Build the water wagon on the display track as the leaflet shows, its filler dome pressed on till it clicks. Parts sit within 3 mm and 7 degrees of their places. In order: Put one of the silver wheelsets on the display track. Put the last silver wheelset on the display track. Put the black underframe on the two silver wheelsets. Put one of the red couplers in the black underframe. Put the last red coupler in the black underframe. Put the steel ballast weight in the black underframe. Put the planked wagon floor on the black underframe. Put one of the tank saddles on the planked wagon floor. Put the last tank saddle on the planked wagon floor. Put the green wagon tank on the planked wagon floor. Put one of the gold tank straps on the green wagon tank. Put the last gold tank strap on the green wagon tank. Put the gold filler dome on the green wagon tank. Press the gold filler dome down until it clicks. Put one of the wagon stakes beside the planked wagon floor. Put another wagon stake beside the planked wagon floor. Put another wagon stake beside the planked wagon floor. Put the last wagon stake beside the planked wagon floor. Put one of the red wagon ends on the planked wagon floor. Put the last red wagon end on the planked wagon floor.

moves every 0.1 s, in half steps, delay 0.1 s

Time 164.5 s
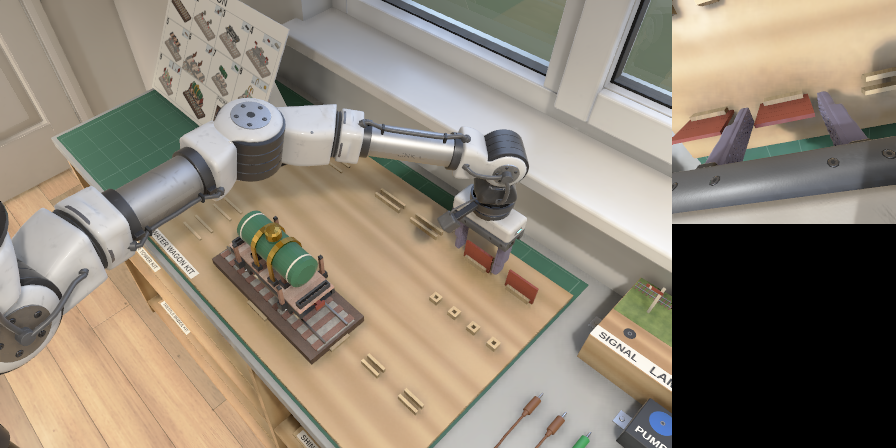C549 R551697400499600500432500574070e463621394

hold
hold
hold
hold
hold
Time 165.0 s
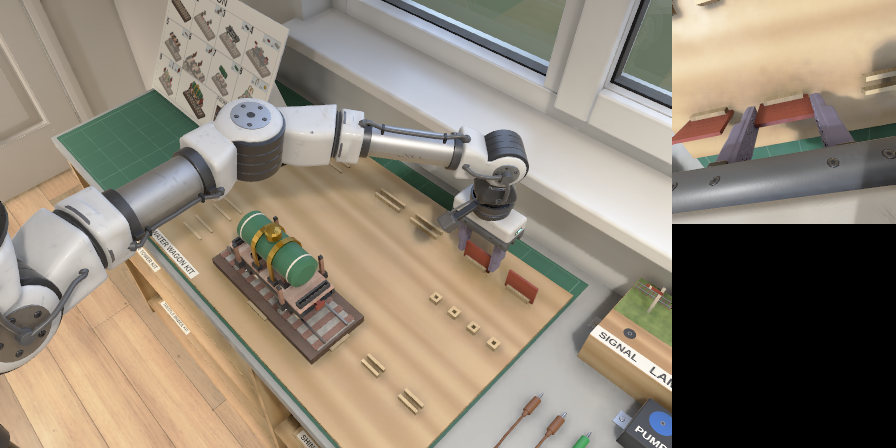C549 R551697400499600500432500574055e463621394

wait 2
R500488500
R500474500500502500500
R493452497500514500500
R483434493500528500500e476460520
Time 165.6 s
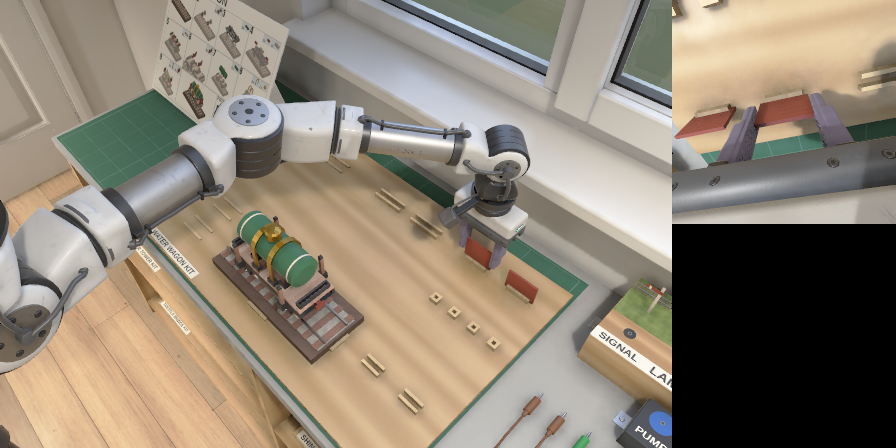C549 R551693399500600500435500576055e462619395

R467426490500538500500e462452529
R454428483500540500500e451452533
R443432479500540500500
R437434476500538502500
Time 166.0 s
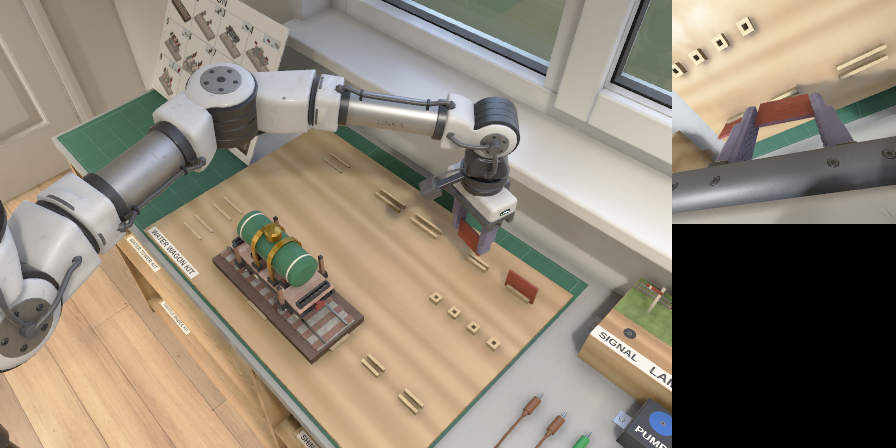C549 R540676396500600501461500592055e452609401

R432436475498538502500
R426440470498540502500e434460528
R422446469500540502500
R420450469500538502500
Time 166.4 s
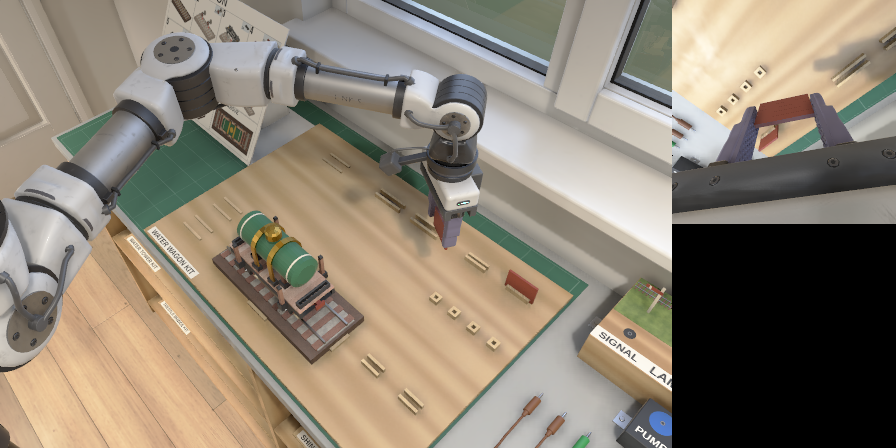C549 R528665390500600500485500599055e439601407

R418456468500538502500
R418460468498540500500e430478517
R418464468498540500500e432480514
R420470469500538502500e437482510
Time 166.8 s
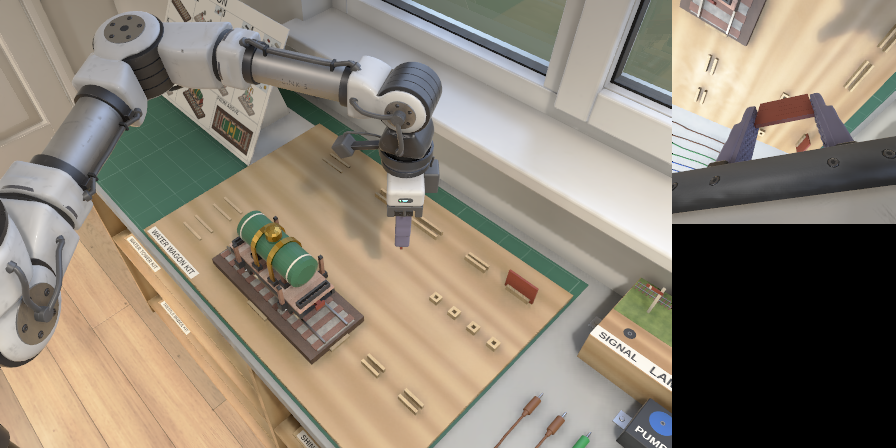C549 R511656384501600500513500599055e424596410

R420478469500538502500e439490509
R422486471500538502500e437496508
R426494472498540500500e442502505
R432504473498540502500
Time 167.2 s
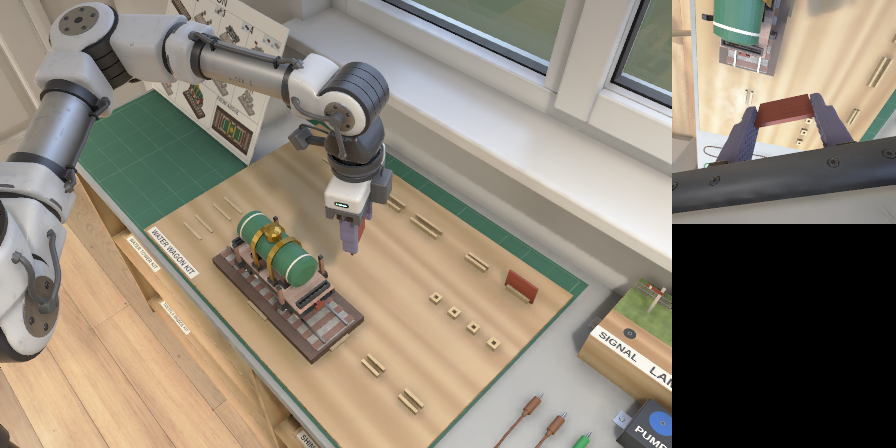C549 R495653377501600500540500592055e412595412

R437516476500538502500
R443530479500538500500
R452548483500538500500
R464564487500536500500e475534503
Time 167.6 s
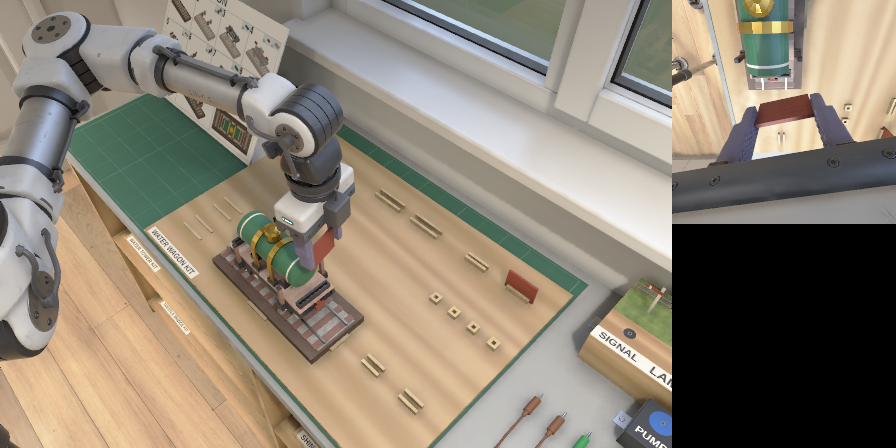C549 R483659372501600500563500577055e402600413

R481570492500528502500e489530504
R493566497500516500500
R500548498500508500500
R500530498
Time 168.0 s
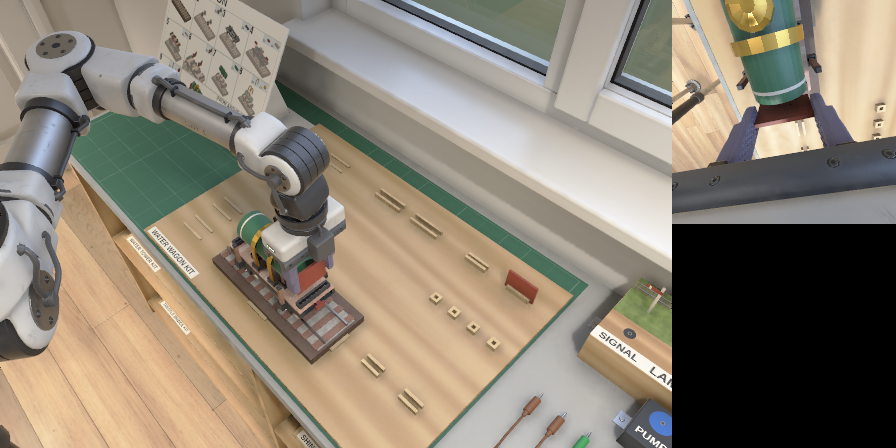C549 R481672371500600500574500568055e401606413

R500512500500500500500
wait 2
R500500500
hold
R500506500
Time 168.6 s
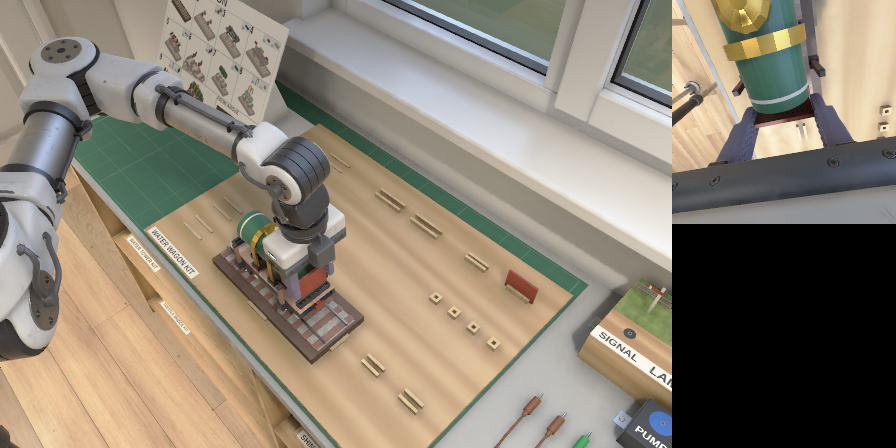C549 R481673371500600500574500568055e401607413

R502510500
R502514500
R500514500
R500514500
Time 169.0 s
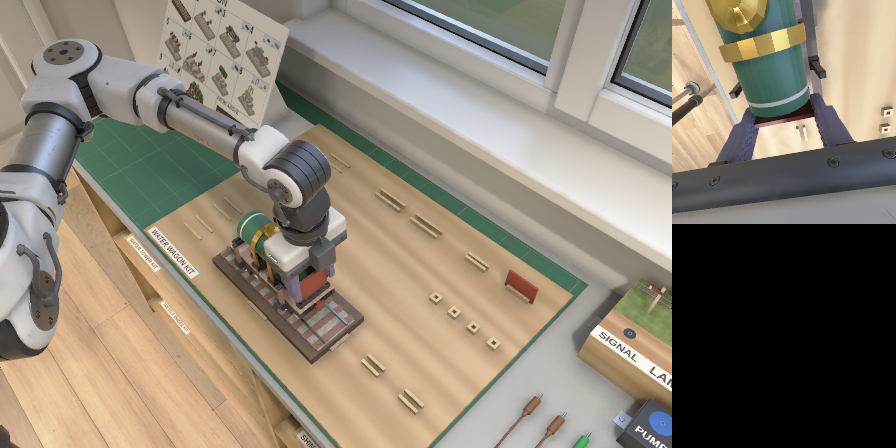C549 R481676371500600500574500568055e402609414

R500512500
R500508500
hold
hold
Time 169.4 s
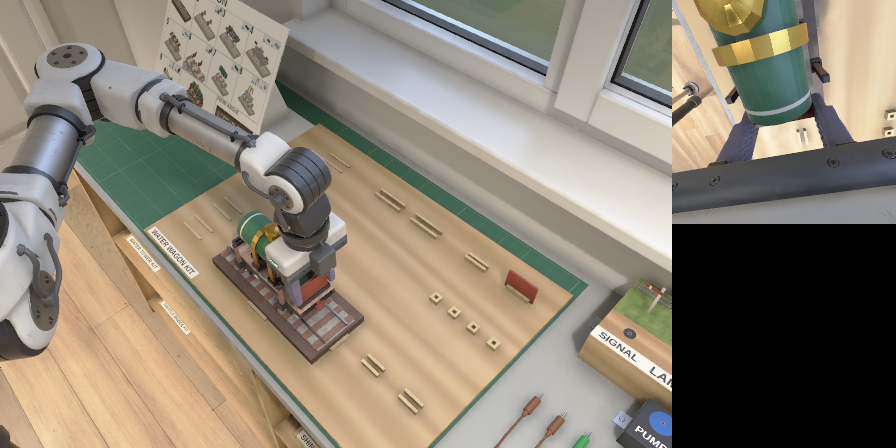C549 R481678371500600500574500568055e402610414

hold
hold
hold
hold
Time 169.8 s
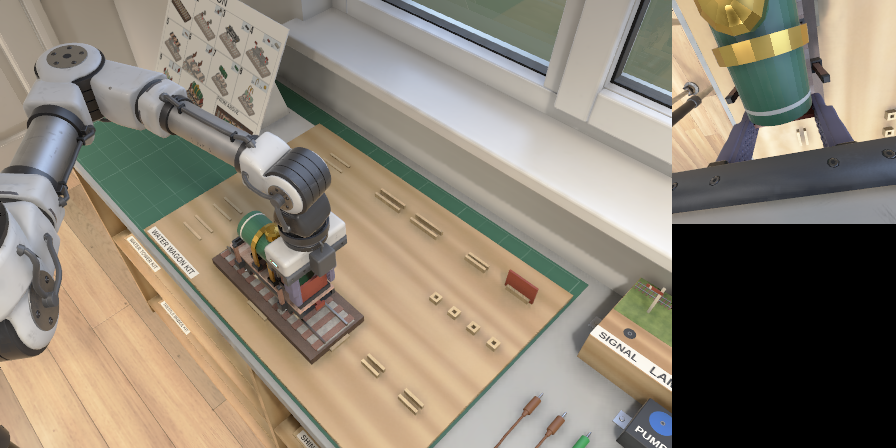C549 R481678371500600500574500568055e402610414

hold
hold
hold
hold
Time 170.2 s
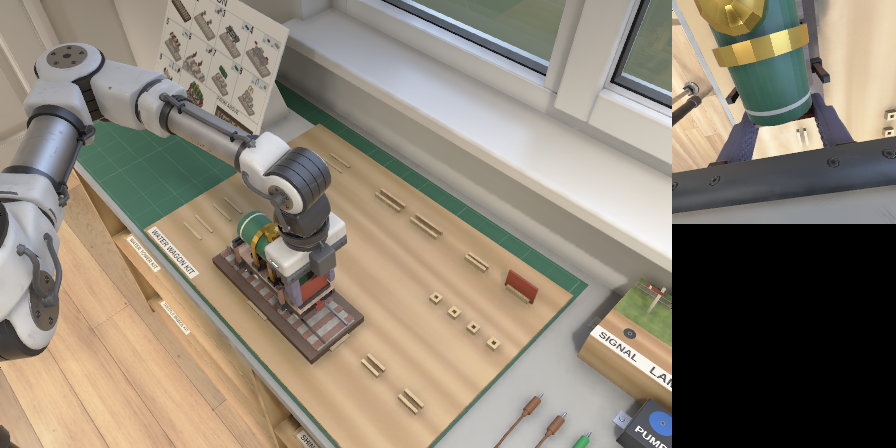C549 R481678371500600500574500568055e402610414

hold
hold
hold
hold
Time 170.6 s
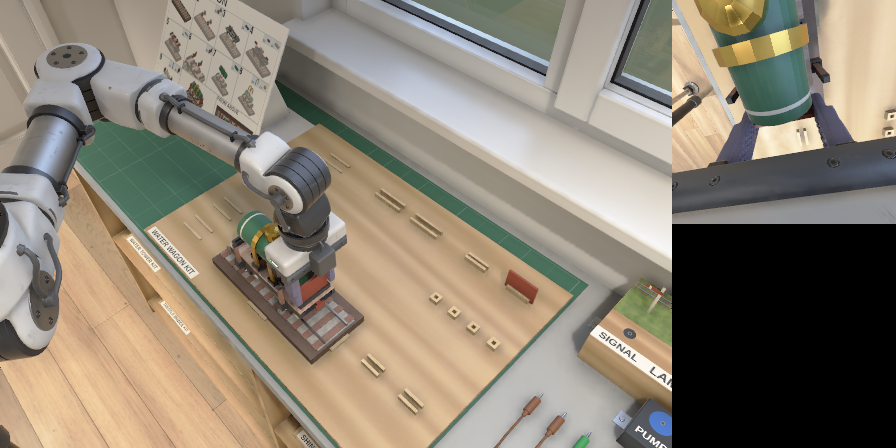C549 R481678371500600500574500568055e402610414

hold
hold
R500500500500500500511
hold
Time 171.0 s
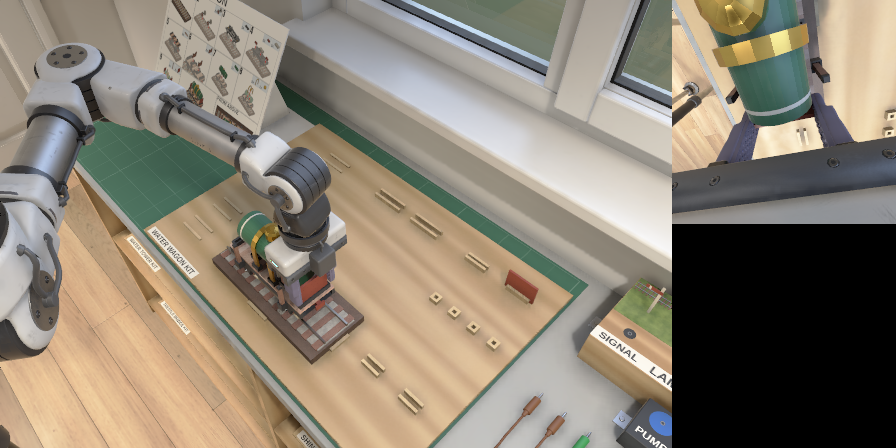C549 R481678371500600500574500568055e402610414

hold
hold
R500498500
R500490500
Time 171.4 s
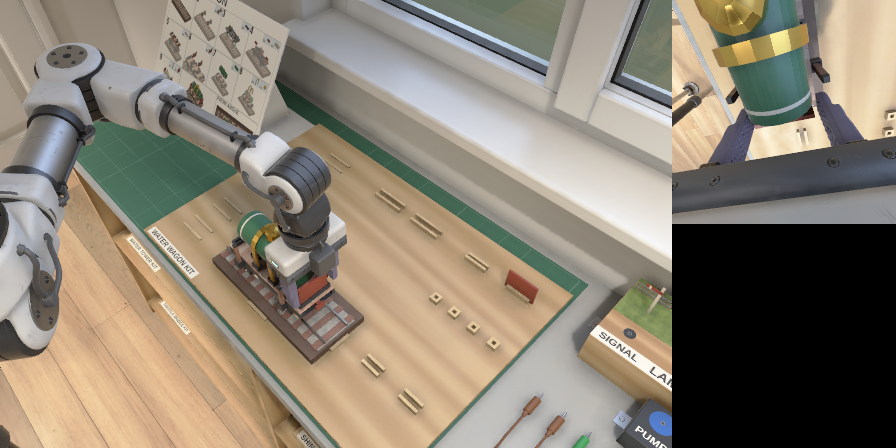C549 R481677371500600500574500568066e402609414

R500480500
R500470500
R502464500500496500500
R512468502500482500500e511476498
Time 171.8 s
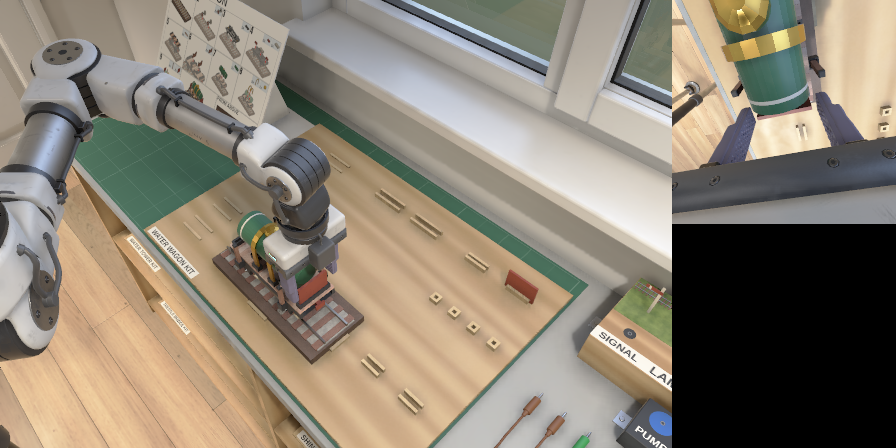C549 R481672371500600500573500568066e401607413

R526476503500468500504
R544486504500462500500
R558494507500460500500
R571502510500460500500
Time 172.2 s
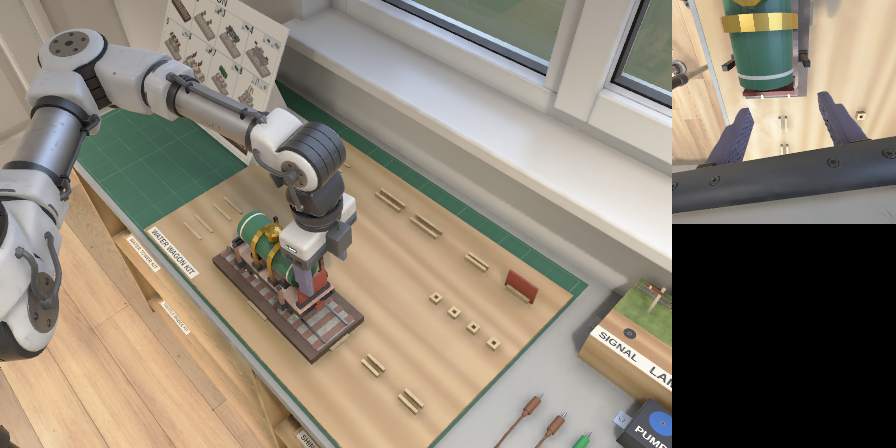C549 R489668372500600500554500584070e409604413

R580506509500460500500
R588512511500462498500e573504491
R592514511500462498500e578504486
R595516512500460498500e583508481
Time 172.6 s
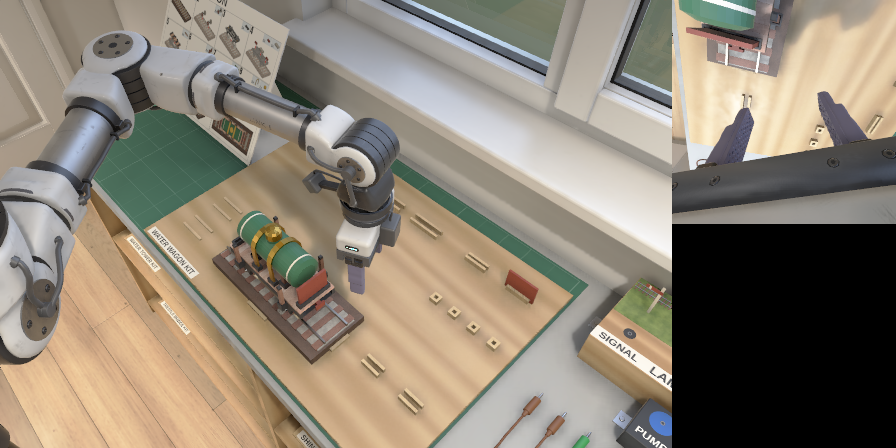C549 R506670375500600500528500596070e424605412

R597518512500460500500e581514479
R599520513500460500500e580516475
R601522513500460498500e583518469
R601524513500460498500e584518463
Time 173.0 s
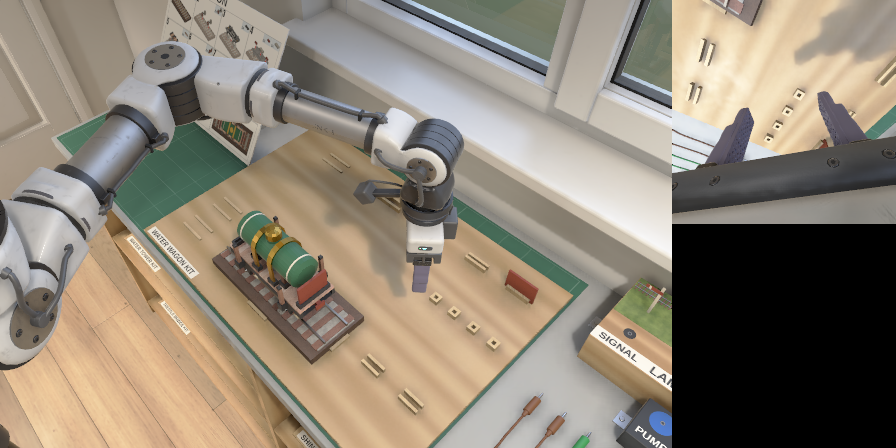C549 R527675378500600499500501600070e442609407

R599524513500462498500e579516460
R597524512500462500500e578518454
R593522512502460498500
R590524511502460498500
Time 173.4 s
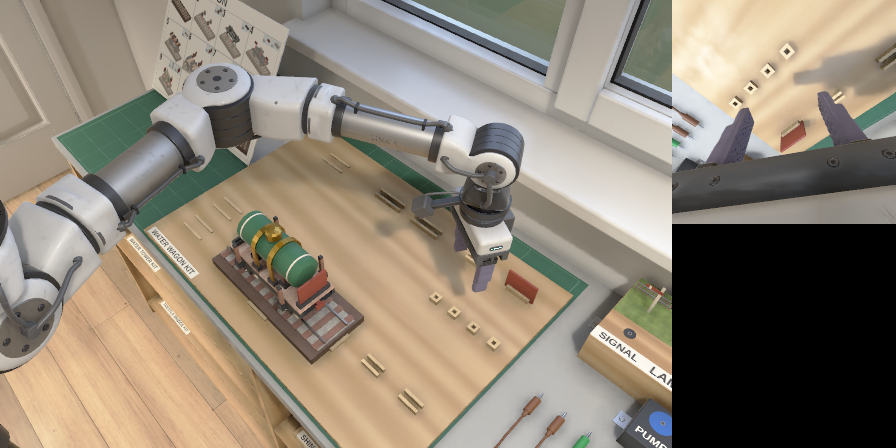C549 R547680381499600500472500596070e459612397

R584522510500460498500
R575522510500460500500
R564520508500460500500
R549516507500460498500
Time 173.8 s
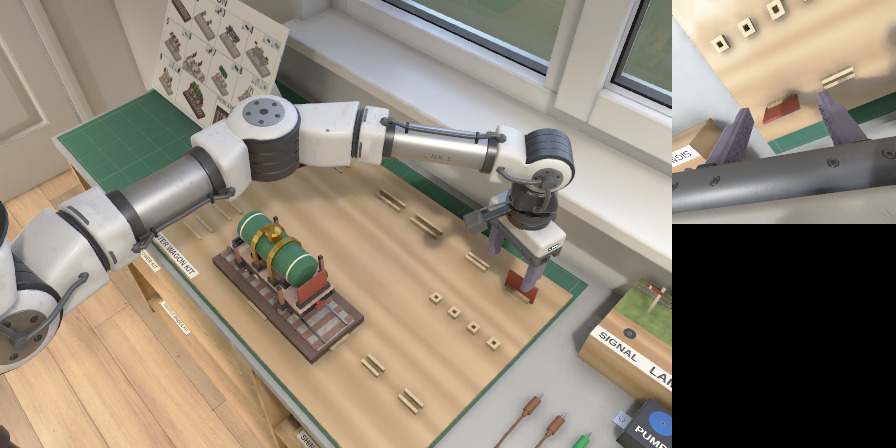C549 R562684383499600499445500584070e473617385

R534512504500464498500
R516508503502478498500
R506502501
hold
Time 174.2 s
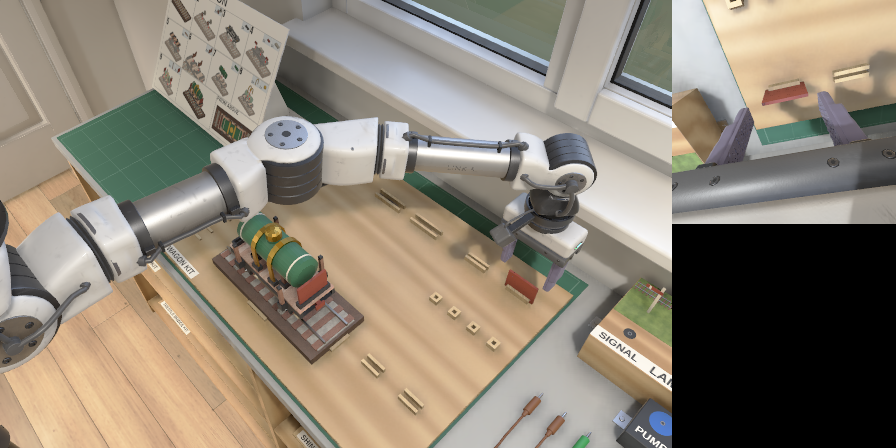C549 R566686383499600500432500573070e477618380

hold
hold
R500504500
R500518500e505502497
R500534500498500502500
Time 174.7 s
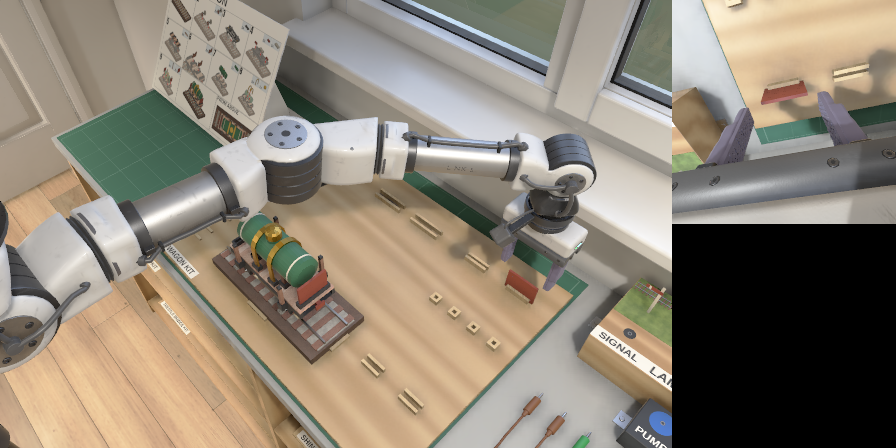C549 R566687383500600500432500573070e477619380

R500536500
R500532500
R500528500
R500526500
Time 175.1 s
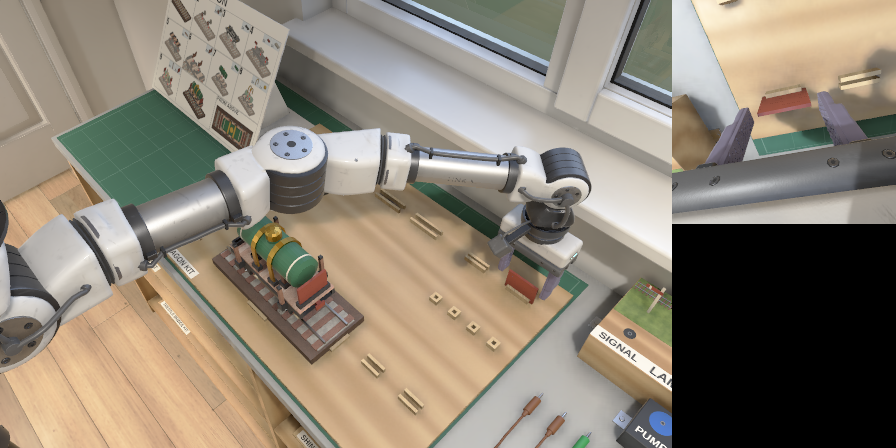C549 R566694384499600499432500573070e478622378

R500520500
R500516500
hold
hold
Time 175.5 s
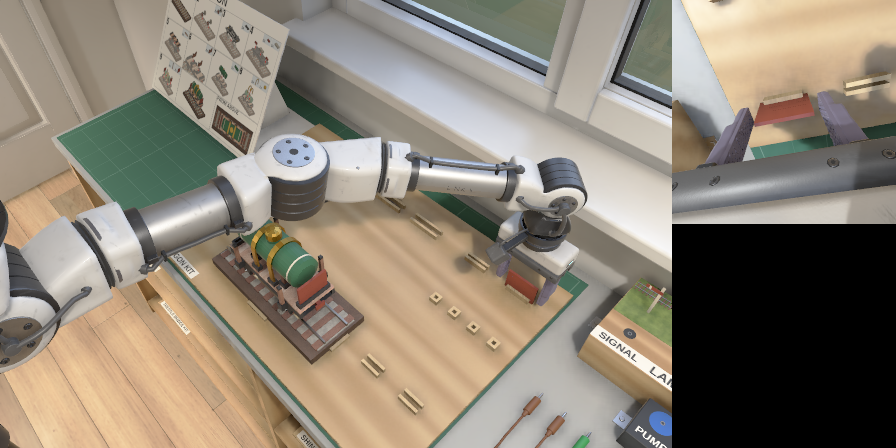C549 R566698383499600499432500573070e478624378

R500500500
R500500500500500500482
hold
hold
hold
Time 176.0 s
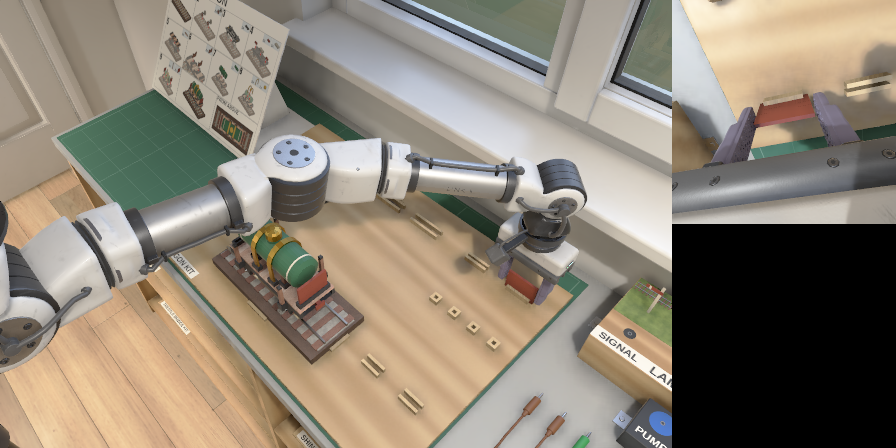C549 R566698383499600499432500573056e478624378

hold
hold
R500500500500500500496
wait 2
R500488500
R498476502500504500500
R485466503500516500500
R471464505500528500500
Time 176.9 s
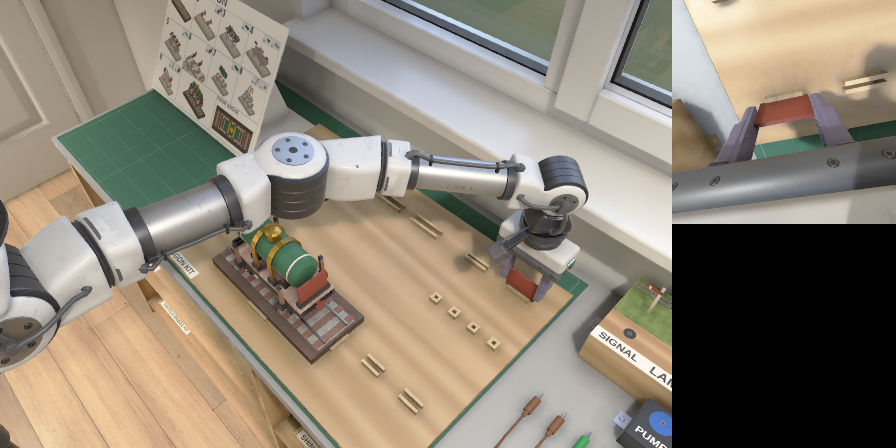C549 R566694384499600499434500575055e477622380

R449456509500536500500e450466562
R432448514500538500500e436460571
R415444517500536500500e420460576
R409442517498536502500e414462569
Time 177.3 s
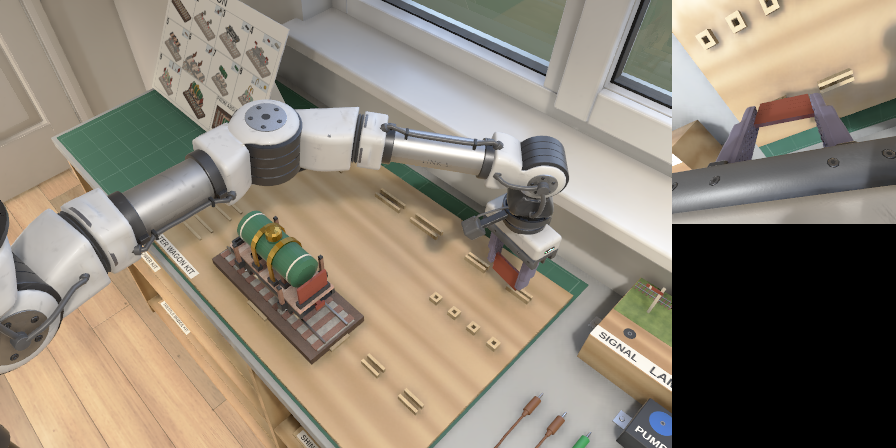C549 R555685385500600500454500589055e463615394

R405442517498534502500
R403444516500532502500
R403448518500530502500
R403448518500530502500e407470541
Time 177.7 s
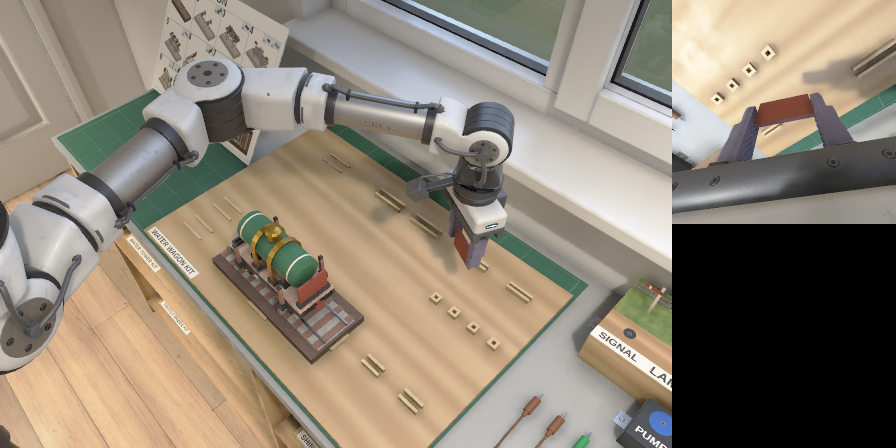C549 R535673388500600500476500597055e445608405

R403450518500530500500e406466535
R401450518500530500500e405468529
R399454519498530502500e400476524
R399456519498530502500e399476517
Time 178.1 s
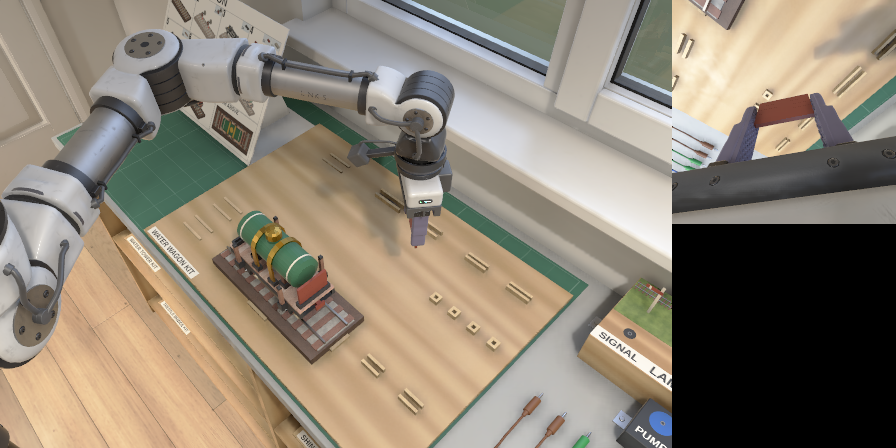C549 R515663392500600500498500600055e424602411

R399458519500530502500
R397460519500530502500
R396464521500532502500
R394470521500532502500e391494496
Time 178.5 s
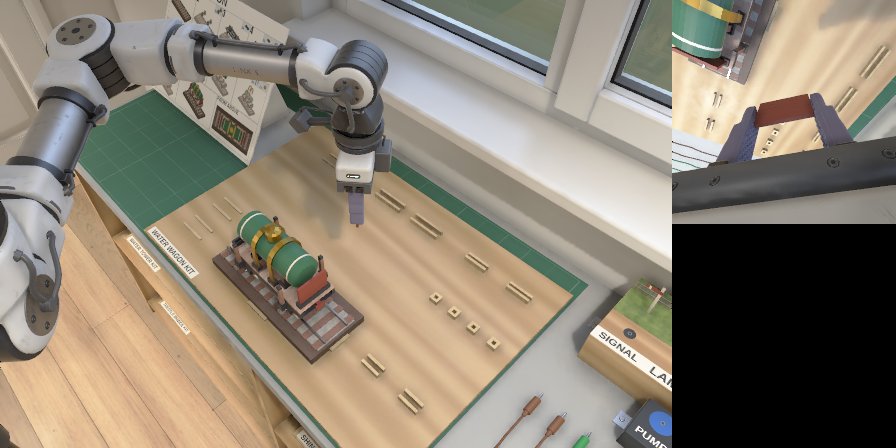C549 R494654396500600500519500598055e403599413

R394474521500534502500e390498489
R392480520500536500500e390502481
R395492519498536502500e392514478
R401504520500536502500e401518473
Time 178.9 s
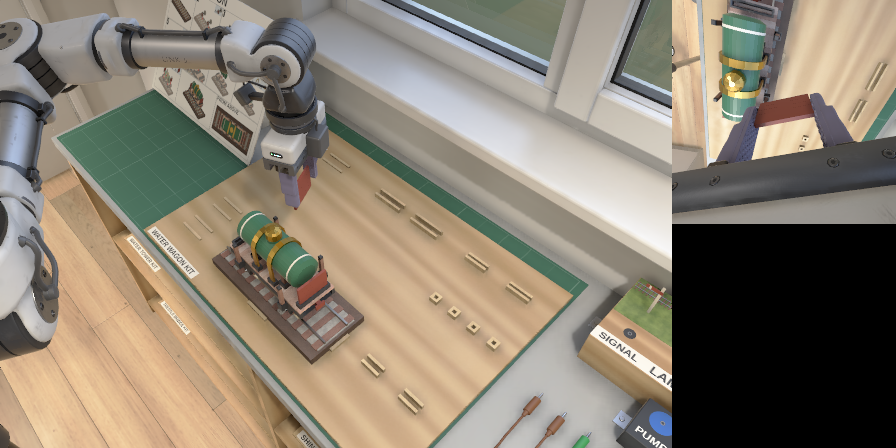C549 R472649399500600500543500590055e380600409

R411524518500538502500e410532473
R424542514500538500500e422538471
R445566510500536500500e441546477
R464582507500530502500e460548484
